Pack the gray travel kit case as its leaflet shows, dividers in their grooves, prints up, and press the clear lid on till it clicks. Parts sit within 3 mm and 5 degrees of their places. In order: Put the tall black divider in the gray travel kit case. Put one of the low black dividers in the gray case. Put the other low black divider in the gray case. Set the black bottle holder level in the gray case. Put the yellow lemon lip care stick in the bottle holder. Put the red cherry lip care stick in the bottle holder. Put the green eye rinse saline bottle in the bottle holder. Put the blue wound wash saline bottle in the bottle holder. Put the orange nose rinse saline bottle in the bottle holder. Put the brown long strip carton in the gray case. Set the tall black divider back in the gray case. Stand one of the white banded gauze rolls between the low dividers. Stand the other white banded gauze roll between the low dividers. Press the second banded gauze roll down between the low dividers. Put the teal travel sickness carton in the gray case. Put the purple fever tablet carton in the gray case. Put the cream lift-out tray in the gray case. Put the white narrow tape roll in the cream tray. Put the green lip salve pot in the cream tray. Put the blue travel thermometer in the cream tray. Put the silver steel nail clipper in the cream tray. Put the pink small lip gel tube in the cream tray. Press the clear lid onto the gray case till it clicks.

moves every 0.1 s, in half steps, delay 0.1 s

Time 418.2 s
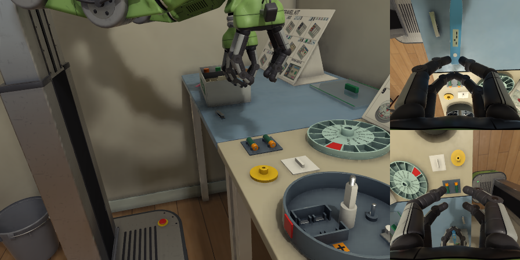C524 R528539389500600500400500494030t519477647i518523647m482523646r482477647e456497407 L528554443501600491600499507012t518513646i518486646m482494646r482504646e462501487

L515454588486500500500
L517482603483502501500
L519496609483502501500
L517498608484500499500
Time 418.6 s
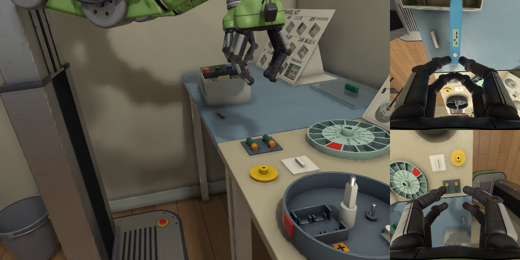C524 R529539389500600500400500494030t519477647i518523647m482523646r482477647e456497407 L532546462501598480600500507012t518513646i518486646m482494646r482504646e459500497

R497498501 L517498603484500499500
L516498595484502499500
L512500571484502499500
L506500546488500500500
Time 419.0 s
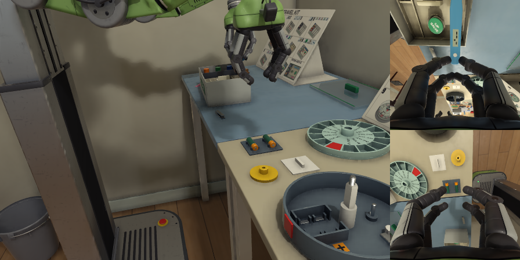C524 R528539389500600500400500494030t519477647i518523647m482523646r482477647e456497407 L536546483502594467600500506012t518513646i518486646m482494646r482504646e459501507

L502500523494500498500
hold
L497498501
hold
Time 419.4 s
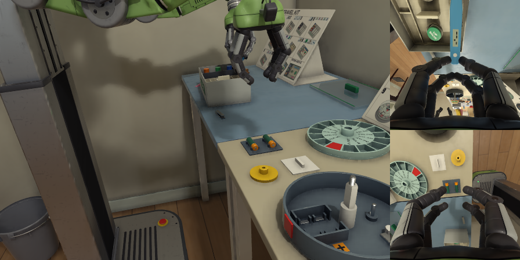C524 R528539389500600500400500494030t519477647i518523647m482523646r482477647e456497407 L537546487502593463600500506012t518513646i518486646m482494646r482504646e459502510

hold
hold
hold
L499520502
L499542502502500501500
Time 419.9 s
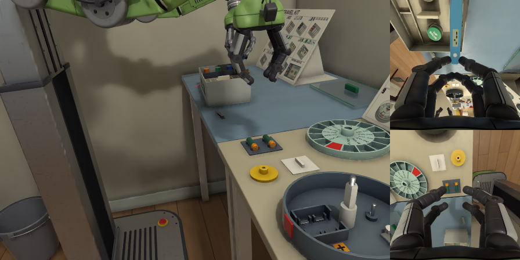C524 R528539389500600500400500494030t519477647i518523647m482523646r482477647e456497407 L537546487502593463600500506012t518513646i518486646m482494646r482504646e459502510

L498550499
L498546499
L499534502
L499522502
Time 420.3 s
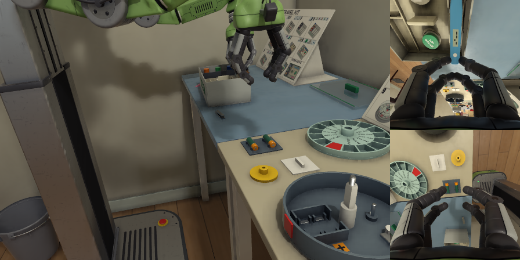C524 R529539389500600500400500494030t519477647i518523647m482523646r482477647e456497407 L537557487501593464600501506012t518513646i518486646m482494646r482504646e459505510

L497510501
hold
L497500501
hold
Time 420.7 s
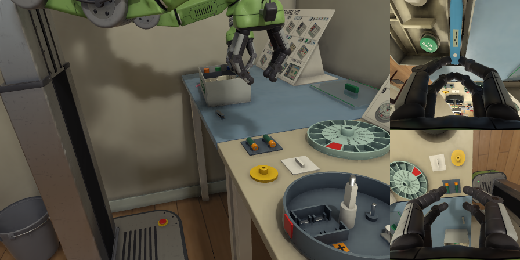C524 R528539389500600500400500494030t519477647i518523647m482523646r482477647e456497407 L537559487502593464600500506012t518513646i518486646m482494646r482504646e459507510

Lt500486494i499520491m500518490r500482490
Lt500495498i500507497m500506497r500494497
Lt500501500i500499500m500499500r500501500
Lt500501500i500499500m500499500r500501500
Lt500502500i500499500m500499500r500501500
Lt500502500i500498500m500498500r500502500
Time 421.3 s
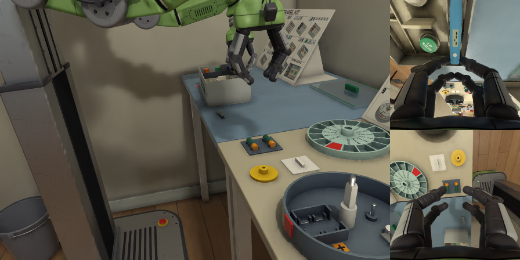C524 R528539389500600500400500494030t519477647i518523647m482523646r482477647e456497407 L537559487502593464600500506016t518515647i518483647m482492646r482506646e459507510

Lt500505500i500495500m500494500r500506500
Lt500505500m500491500r500511500
Lt500502500i500498500m500491500r500510500
Li500501500
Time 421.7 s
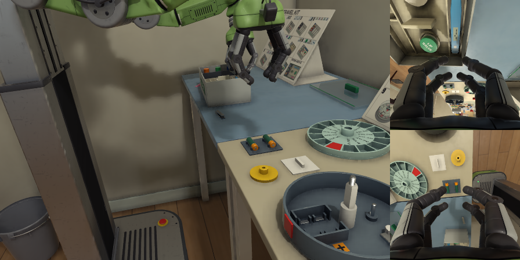C524 R528539389500600500400500494030t519477647i518523647m482523646r482477647e456497407 L537559487502593464600500506025t518520647i518480647m482487646r482511646e459507510

Lt500498500i500502500r500504501
Lt500499500
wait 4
L497496501
L497486501
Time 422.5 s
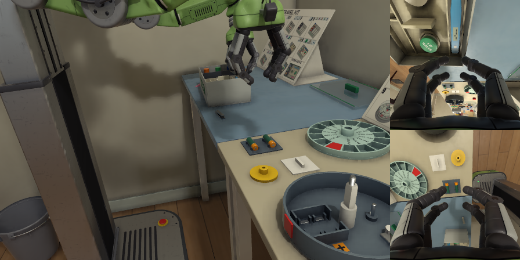C524 R528539389500600500400500494030t519477647i518523647m482523646r482477647e456497407 L537559487502593464600500506022t518519647i518481647m482481646r482519647e459507510

L499474502
L498462506504500500500
L498460515509500501500
L496472528521500501500
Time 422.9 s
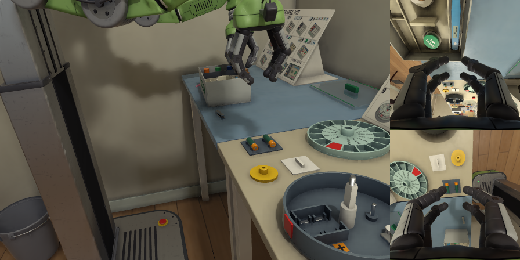C524 R528539389500600500400500494030t519477647i518523647m482523646r482477647e456497407 L537553488502594466600500506022t518519647i518481647m482481646r482519647e459505510

L494486539528500501500
L496492536525500502500
L496494528521500501500
L498498515
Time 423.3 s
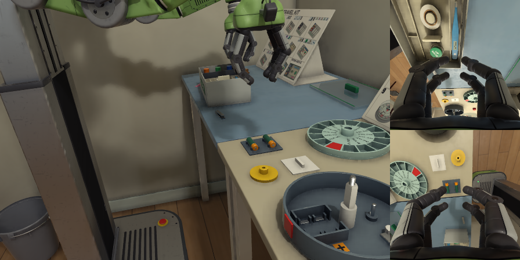C524 R528539389500600500400500494030t519477647i518523647m482523646r482477647e456497407 L536550496501598483600500506022t518519647i518481647m482481646r482519647e460502509

L497500505504500500500
hold
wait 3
L499498502
hold
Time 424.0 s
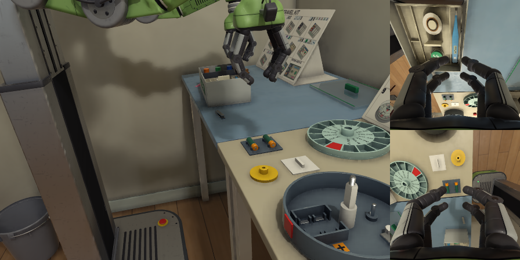C524 R528539389500600500400500494030t519477647i518523647m482523646r482477647e456497407 L536550497501599486600500506022t518519647i518481647m482481646r482519647e460502509

hold
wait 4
L485498472503496499500t500502500i500498500m500498501r500502500
L469498440504492500500
L460498418506492502500m500498500
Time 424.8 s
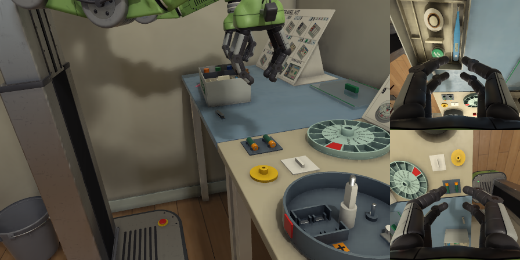C524 R529539389500600500400500494030t519477647i518523647m482523646r482477647e456497407 L535550493501599488600500508024t518520647i518480647m482480647r482520647e459502508

L456498408506492502500
L454500405504492500500
L456500406504492500500
L455502407504492500500
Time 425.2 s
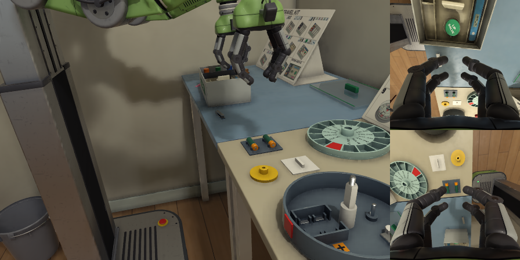C524 R528539389500600500400500494030t519477647i518523647m482523646r482477647e456497407 L525550473501600493599500515026t518521647i518479647m482479646r482521647e453502501

L456510408504492500500
L460536420503492502500
L468562435503494502500
L477576454502494501500
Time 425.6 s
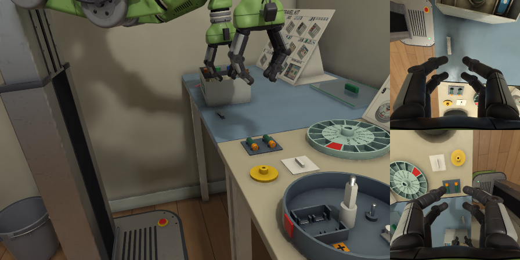C524 R528539389500600500400500494030t519477647i518523647m482523646r482477647e456497407 L517556455501600497598500521026t518521647i518479647m482479646r482521647e450502495

L486576474500496500500
L491560487500498500500
L494536494
L495516497
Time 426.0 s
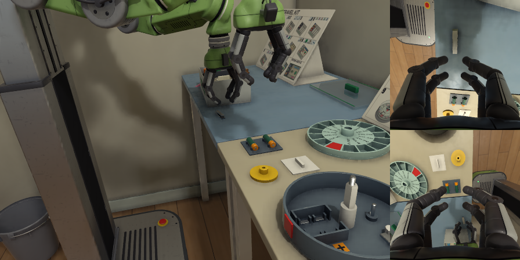C524 R529539389500600500400500494030t519477647i518523647m482523646r482477647e456497407 L515570449500600499597501523026t518521647i518479647m482479646r482521647e450507492

L497504501
hold
hold
hold
hold
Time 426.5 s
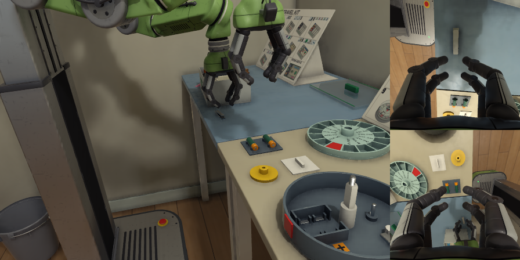C524 R528539389500600500400500494030t519477647i518523647m482523646r482477647e456497407 L514572449500600498597500523026t518521647i518479647m482479646r482521647e450508492

hold
L499518502
L499536502
L499544502501500498500
L499542502
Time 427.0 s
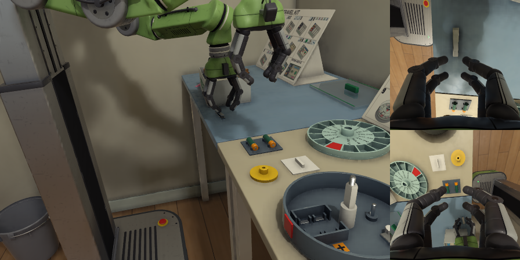C524 R528539389500600500400500494030t519477647i518523647m482523646r482477647e456497407 L515577449500600498597500523026t518521647i518479647m482479646r482521647e450509492

L499536502
L499524502
L496512502
L497502501
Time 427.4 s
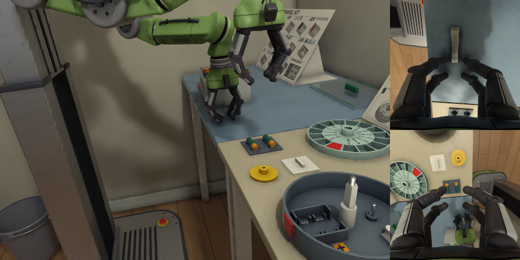C524 R529539389500600500400500494030t519477647i518523647m482523646r482477647e456497407 L515584449500600499597500523026t518521647i518479647m482479646r482521647e450511492

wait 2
Lt500497500i500502500m500502500r500496500
Lt500495500i500505500m500504500r500494500
Lt500495500m500504500
Lt500495500i500505500m500504500r500494499
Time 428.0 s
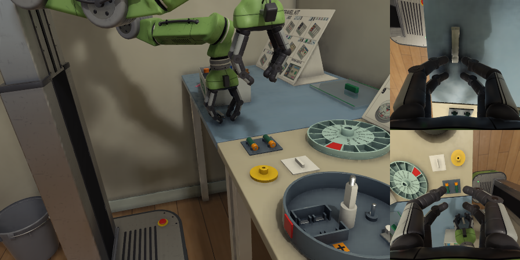C524 R528539389500600500400500494030t519477647i518523647m482523646r482477647e456497407 L515584449501600499597500523022t518518647i518481647m482480646r482518647e450511492

Lt500495500i500505500m500504500r500494499
Lt500495500i500505500m500504500r500494500
Lt500495500i500505500m500504500r500495500
Lt500497500i500505500m500504500r500495500
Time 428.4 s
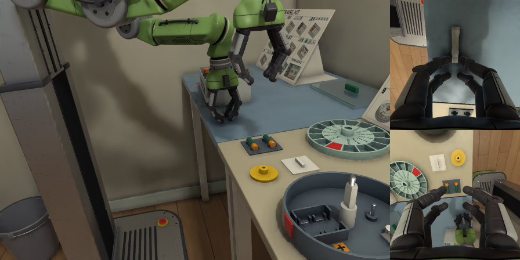C524 R528539389500600500400500494030t519477647i518523647m482523646r482477647e456497407 L515584449501600499597500523010t518512647i518486647m482485646r482511646e450511492

Lt500500499i500500499m500505500r500495500
Lt500501499i500500499r500496500
Lm500505500r500497500
Lm500505500
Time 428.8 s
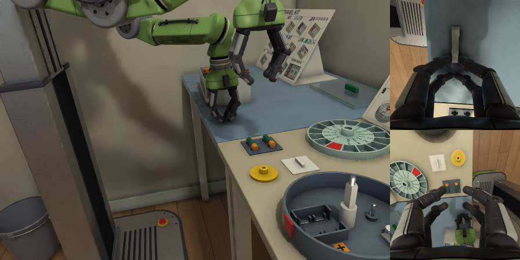C524 R528539389500600500400500494030t519477647i518523647m482523646r482477647e456497407 L515584449501600499597500523010t518512647i518487647m482490646r482506647e450511492

Lm500505500
Lt500496499i500506498m500506497r500493497
Lt500489495i500516493m500515491r500483491
Lt500483492i500525488m500523486r500474485
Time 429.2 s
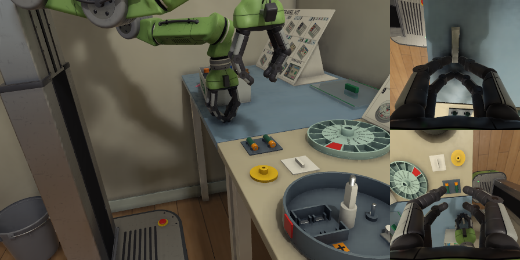C524 R528539389500600500400500494030t519477647i518523647m482523646r482477647e456497407 L515584449501600499597500523009t518512646i518487646m482493647r482506647e450511492

Lt500483491i500525487m500524485r500474484
hold
Li500523488m500524486
Lt500484492
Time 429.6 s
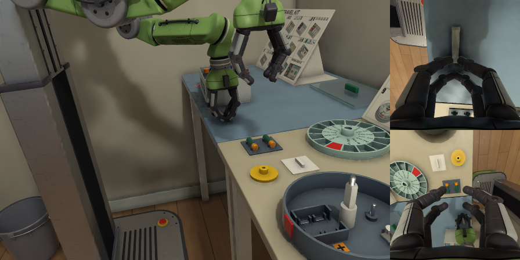C524 R528539389500600500400500494030t519477647i518523647m482523646r482477647e456497407 L515584449501600499597500523005t518510646i518489646m482494646r482504646e450511492

hold
L498494503
L498474503497500501500
L498448506496500500500e491496511
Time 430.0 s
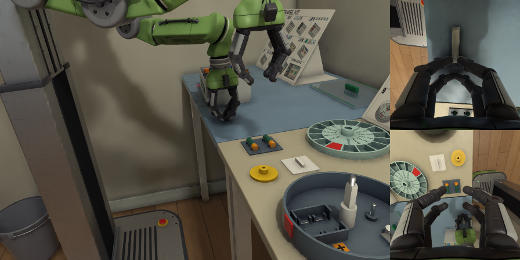C524 R529539389500600500400500494030t519477647i518523647m482523646r482477647e456497407 L515583449501600498597500523005t518510645i518489646m482494645r482504646e450511492

L496424514492502497500e484496518
L495408518488502497500
L496402521485504498500
L496402526485504498500
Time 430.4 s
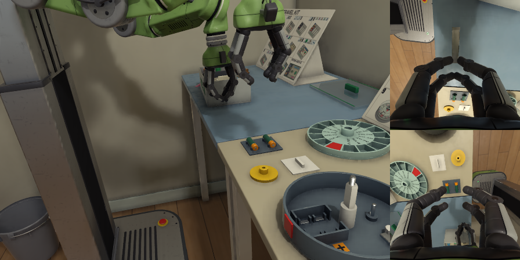C524 R528539389500600500400500494030t519477647i518523647m482523646r482477647e456497407 L514566451503600491598499522005t518510645i518489646m482494645r482504646e447510496

L493408541481504497500
L492422557478504498500
L489446578472506496500
L488472594467508496500
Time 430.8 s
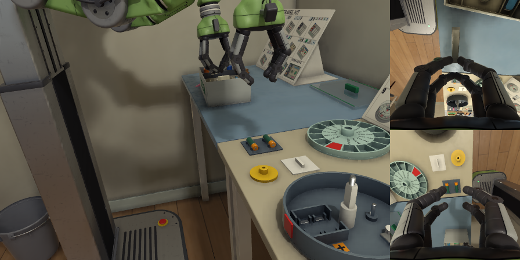C524 R528539389500600500400500494030t519477647i518523647m482523646r482477647e456497407 L513548460506597475598499519005t518510645i518489646m482494645r482504646e441506502

L489490604467508496500
L494498607470506495500
L497502605470506495500
L503502604472506496500
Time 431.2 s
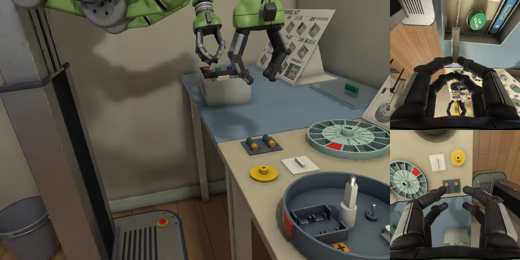C524 R528539389500600500400500494030t519477647i518523647m482523646r482477647e456497407 L511545482508587452599499514005t518510645i518489646m482494645r482504646e432508510

L506502603471506498500
L503502599469506497500
L488504590464508496500
L475504574462508497500
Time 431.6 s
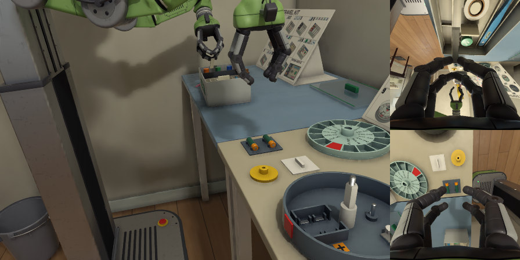C524 R529539389500600500400500494030t519477647i518523647m482523646r482477647e456497407 L512545503507573432600499509005t518510645i518489646m482494645r482504646e436507515

L470500547469506497500
L473498521479504499500
L482500505
L491500499497502501500
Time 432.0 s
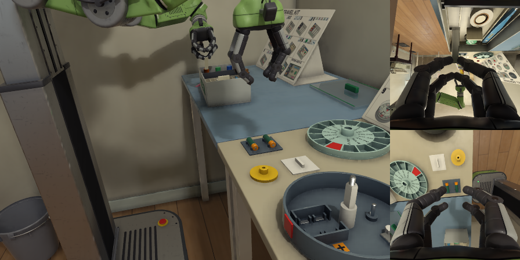C524 R528539389500600500400500494030t519477647i518523647m482523646r482477647e456497407 L507545512506557418600498506005t518510645i518489646m482494645r482504646e439504520

hold
hold
L500500500
hold
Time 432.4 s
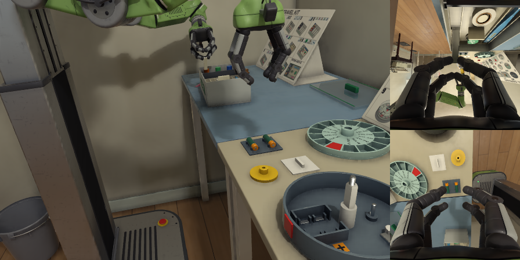C524 R528539389500600500400500494030t519477647i518523647m482523646r482477647e456497407 L506545512505557418600499505005t518510645i518489646m482494645r482504646e439503521

L498498499
hold
hold
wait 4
L497522501
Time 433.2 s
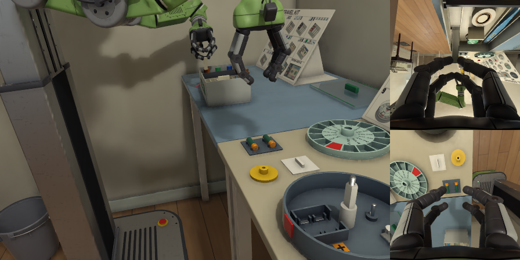C524 R528539389500600500400500494030t519477647i518523647m482523646r482477647e456497407 L506545511505557418600499505005t518510645i518489646m482494645r482504646e439503521

L498546499
L498552499501500498500
L497546501
L498532503
